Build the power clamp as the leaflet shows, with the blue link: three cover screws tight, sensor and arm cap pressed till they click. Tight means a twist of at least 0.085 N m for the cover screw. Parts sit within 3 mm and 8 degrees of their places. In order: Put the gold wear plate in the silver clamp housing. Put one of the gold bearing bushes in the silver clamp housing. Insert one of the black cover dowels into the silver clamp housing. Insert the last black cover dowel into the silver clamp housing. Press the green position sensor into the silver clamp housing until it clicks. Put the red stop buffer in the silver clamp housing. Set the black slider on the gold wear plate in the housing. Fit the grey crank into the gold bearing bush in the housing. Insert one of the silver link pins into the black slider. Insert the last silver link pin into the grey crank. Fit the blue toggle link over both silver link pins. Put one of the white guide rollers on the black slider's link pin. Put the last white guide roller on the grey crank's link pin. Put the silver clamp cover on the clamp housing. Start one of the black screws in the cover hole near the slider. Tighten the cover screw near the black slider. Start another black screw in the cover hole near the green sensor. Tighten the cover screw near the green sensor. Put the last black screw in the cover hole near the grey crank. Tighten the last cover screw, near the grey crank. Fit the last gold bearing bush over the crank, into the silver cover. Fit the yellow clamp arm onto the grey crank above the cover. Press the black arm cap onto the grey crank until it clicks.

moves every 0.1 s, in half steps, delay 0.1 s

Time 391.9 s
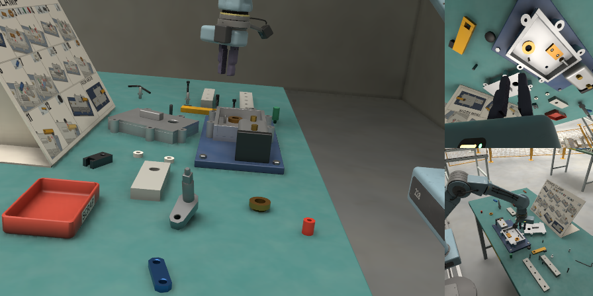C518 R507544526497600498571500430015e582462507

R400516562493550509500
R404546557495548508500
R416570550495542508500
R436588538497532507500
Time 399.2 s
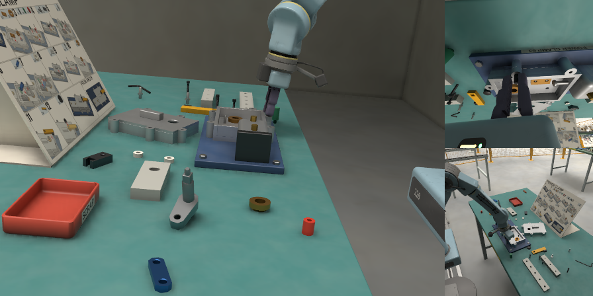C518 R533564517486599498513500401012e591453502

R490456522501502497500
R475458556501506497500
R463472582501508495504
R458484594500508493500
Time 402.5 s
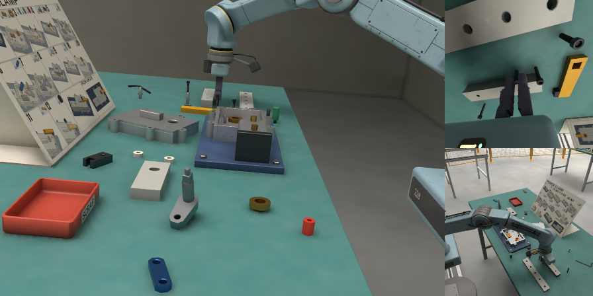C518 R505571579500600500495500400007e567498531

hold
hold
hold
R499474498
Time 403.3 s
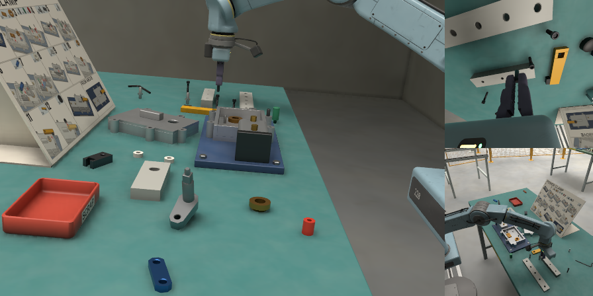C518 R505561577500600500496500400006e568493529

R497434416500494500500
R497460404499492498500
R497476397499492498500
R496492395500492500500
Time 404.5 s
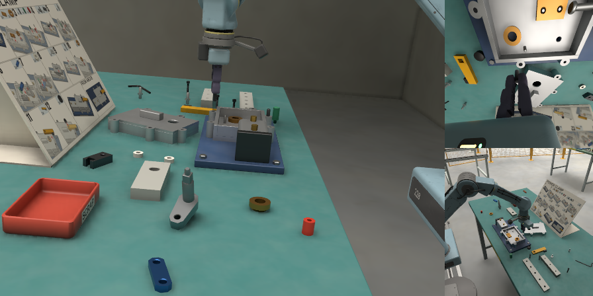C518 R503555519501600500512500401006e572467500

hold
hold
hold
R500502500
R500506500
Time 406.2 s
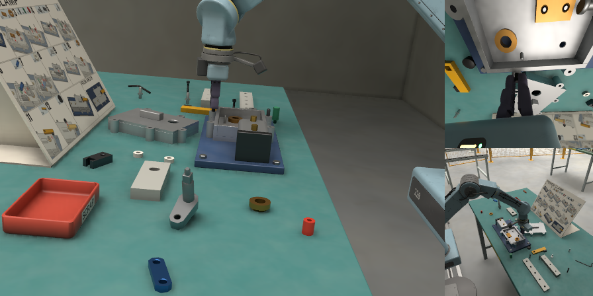C518 R503563518500600500512500401006e569469501

hold
R500502500500500500514
R500502500500500500505
hold
hold
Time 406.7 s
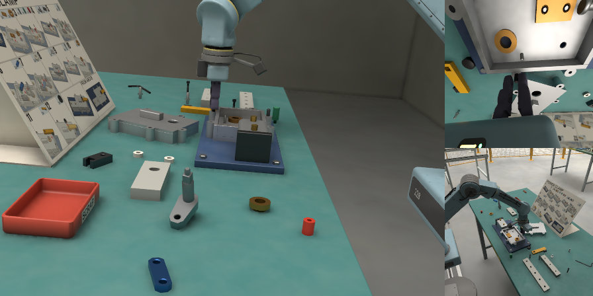C518 R503563518500600500512500401012e569470501

R503492501
R505472501500502500500
R518458510500508500500
R545462533500518500500
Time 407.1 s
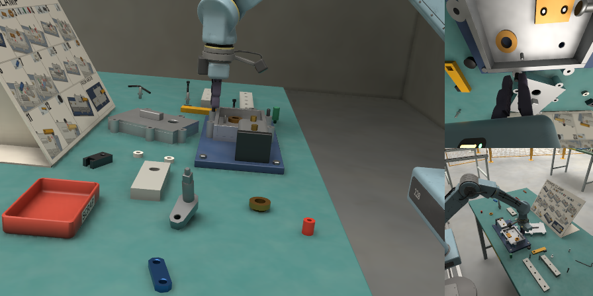C518 R503561518500600500511499401012e570468501

R571474553500528500512
R582486560500534500500
R582498560500534500500
R582508560500532500500
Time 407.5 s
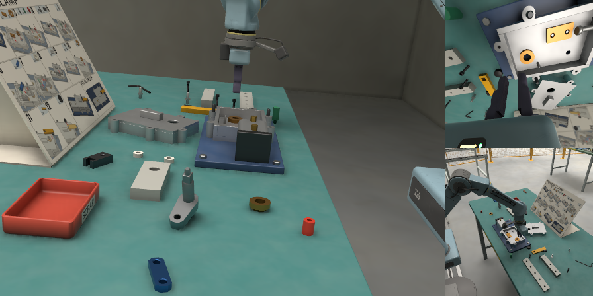C518 R517555528500600500492500400023e580460502

R580514560502532499500
R571522553502530499500
R558528542500524500500
R539532530500516500500
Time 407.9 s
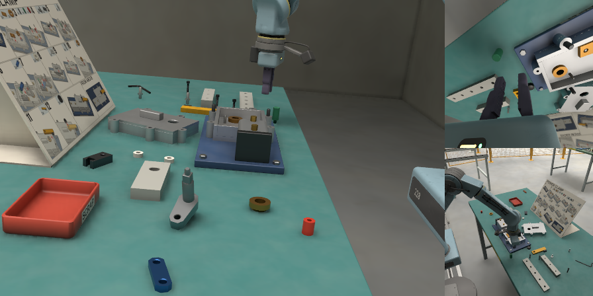C518 R534558540500600500469500405023e588457506

R521528516500508500500
R508516505
hold
hold
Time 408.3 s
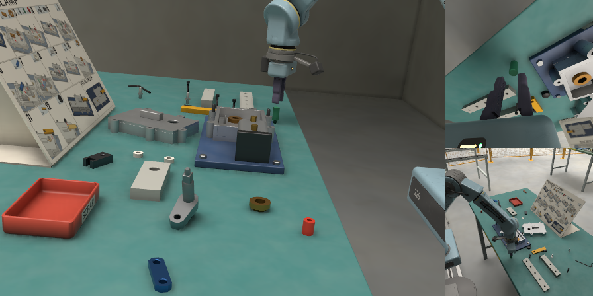C518 R540563544499600500461500408023e588458509

hold
R499508498
R499516498
R500524500
R501526502
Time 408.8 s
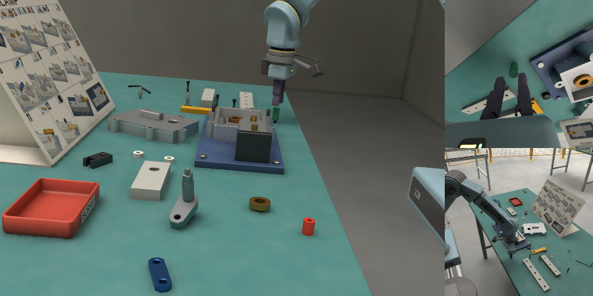C518 R539565544499600500461500408023e587459510

R501522502
R501516502
hold
hold
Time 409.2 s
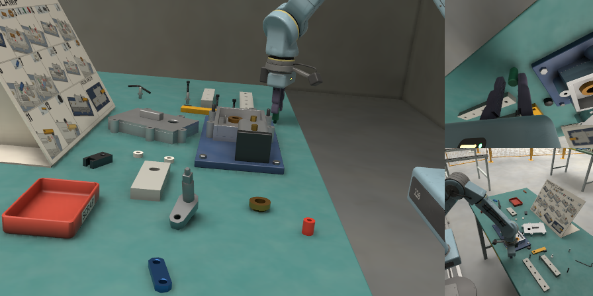C518 R540570544500600500461500408023e586461511

R500500500
R500500500500500500486
hold
hold
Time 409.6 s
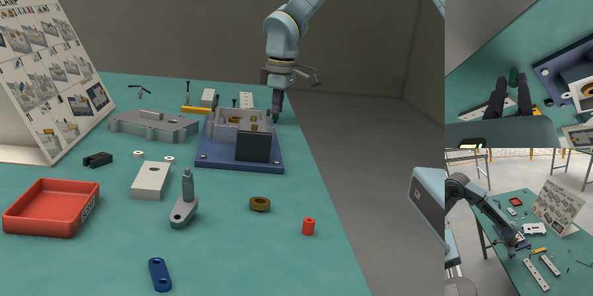C518 R540570544500600500461500408016e585461511

hold
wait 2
R500500500500500500490
hold
hold
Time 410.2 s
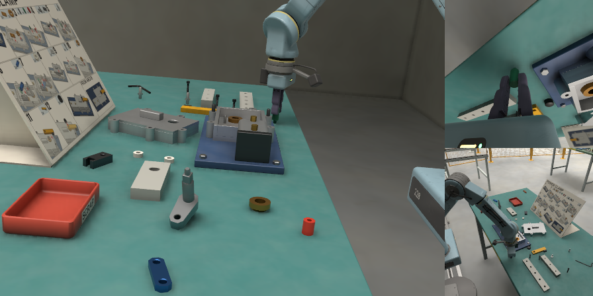C518 R540570544500600500461500408015e585461511

hold
hold
R499474498
R495448491500498500500
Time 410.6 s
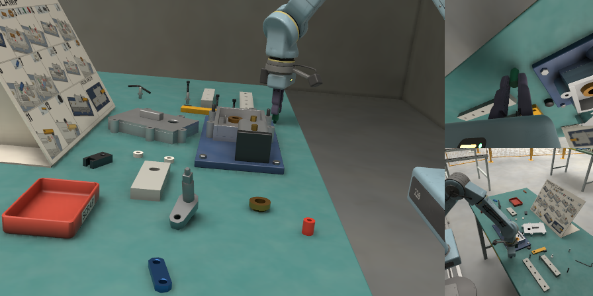C518 R540570544500600500461500408014e585461511

R483432471500494500500
R469432448500488500500
R457448428500484500500
R449470414500482500500
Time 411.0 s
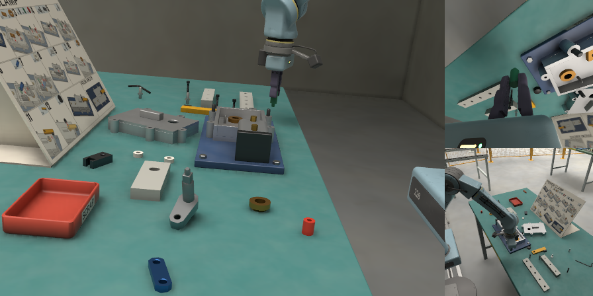C518 R536557538499600500466500406014e589455505

R445490412499482498500
R446500409499480498500
R445510407500480500500
R446520409500480500500
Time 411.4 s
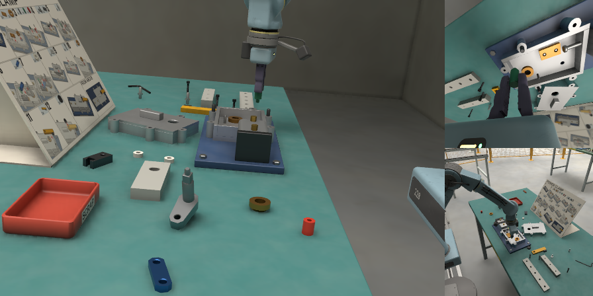C518 R525553520500600500479500402014e585454496

R451528417500482500500
R457532428500484500500
R469534448501490502500
R483532471499494503500
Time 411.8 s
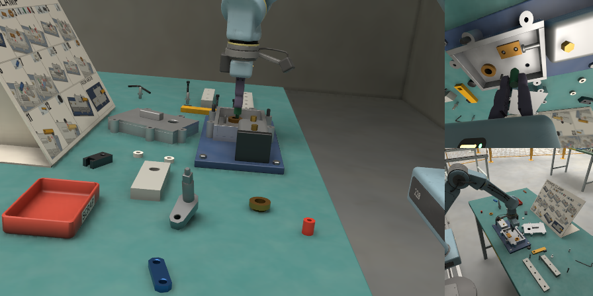C518 R514559502500600500493500400014e577459490

R493518488498498501500
R498506497
hold
hold
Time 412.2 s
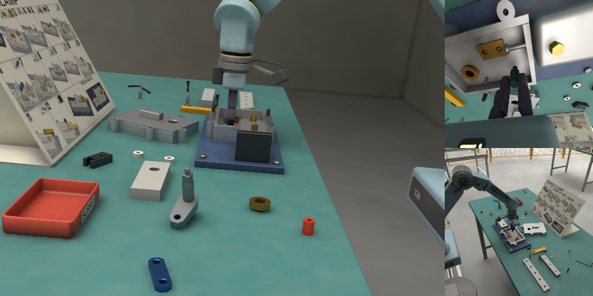C518 R512563498500600500495500400014e574461489

hold
R500502500
R500506500
R500508500
R501506502
R501506502
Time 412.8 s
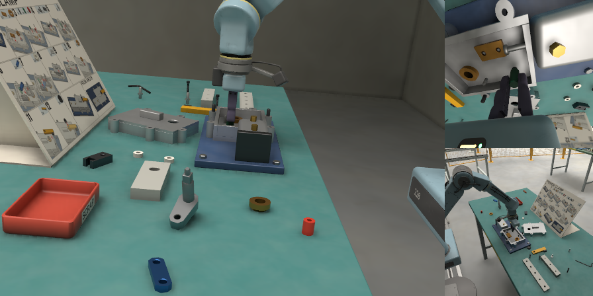C518 R512564498500600500495500400014e573461489

R500508500
R500510500
R500512500
R500508500
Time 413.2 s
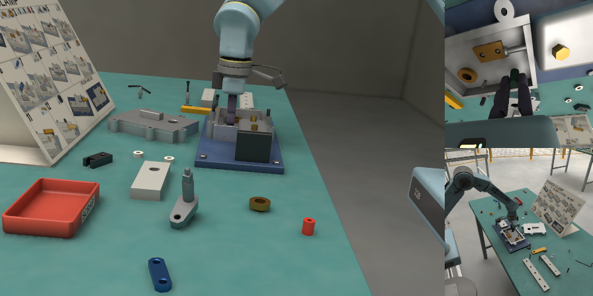C518 R511565498500600500495500400014e573462489

R500506500
hold
hold
R500500500
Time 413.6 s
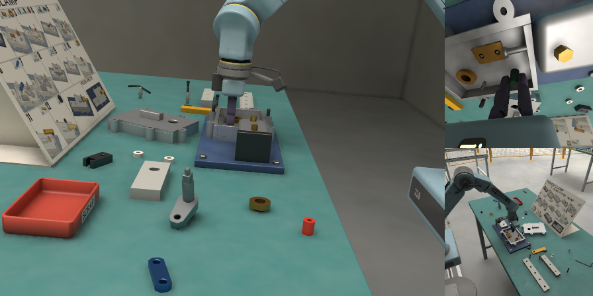C518 R511566498500600500495500400014e572463489

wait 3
R500500500500500500514
R500500500500500500505
hold
hold
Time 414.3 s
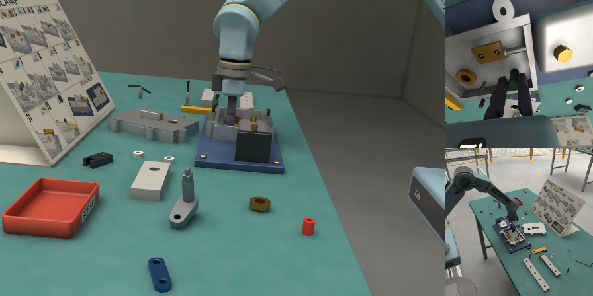C518 R511566498500600500495500400019e572463489

R500492500
R501470497
R503444486500498500500
R509424464500492500500
R516424441500488500504
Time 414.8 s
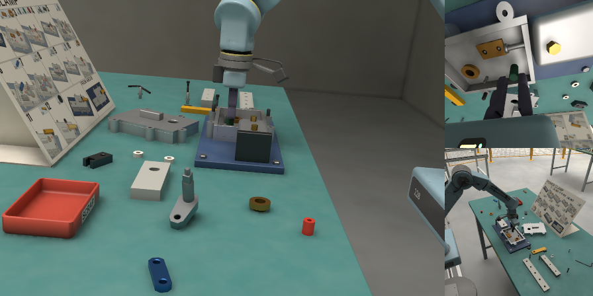C518 R512562497500600500495500400019e575460488

R524440418500482500500
R529460404500480500500
R529478397500478500500
R530490398499478498500
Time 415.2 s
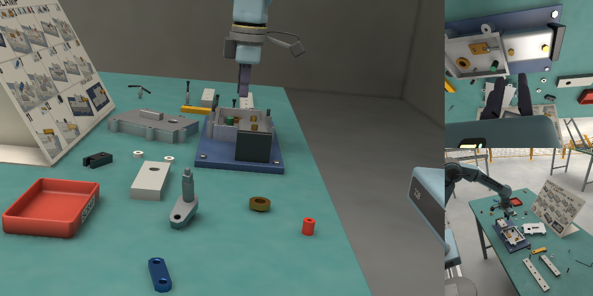C518 R517547480499600500508500400023e584452480

R531498396499478498500
R532504393500478500500
R533510395500478500500
R531514396500478500500
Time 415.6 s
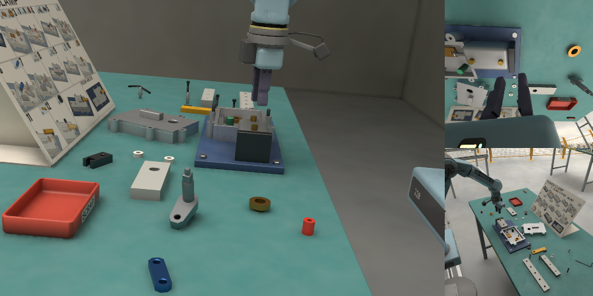C518 R523546457500600500524500403023e588449471

R529518397500478500500
R531524396500478500500
R530528398500478500500
R530532398500478500500
